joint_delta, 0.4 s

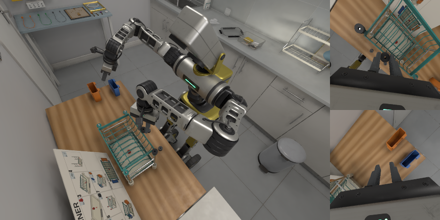R joints 138 71 -123 118 -95 90 -102, 426 -365 252, 35 -24 -91, -58 -82 0, 26. L joints 114 21 -94 99 -78 94 -73, 427 51 255, 18 10 -98, 49 -87 0, 24. Torso joints 377. Base. Camera 590 359 852, -41 -45 -79, -80 60 7

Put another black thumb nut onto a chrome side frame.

L478534485376460505342476 B500500500
